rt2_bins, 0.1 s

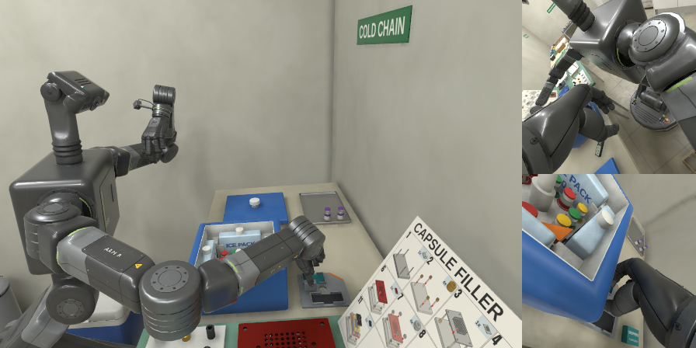R 601 -233 49, 20 -5 -98, 25 97 0, 28, tips 15 26 124, 24 68 125, 6 69 125, -10 40 66, -21 39 60. L 219 219 301, 0 0 -100, 43 90 0, 27, tips 15 -25 125, 23 -68 126, 6 -68 126, -10 -40 66, -22 -39 60. Base. Camera 337 -892 628, 21 91 -36, 97 -24 -6

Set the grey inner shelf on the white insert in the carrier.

0 128 128 123 127 127 128 206 128 128 128 128 130 128 128 128 128 128 128 128 128 128 128 128 128 128 128 128 128 182 128 128 128 128 128 128 128 128 128 128 128 128 128 128 128 128 128 128
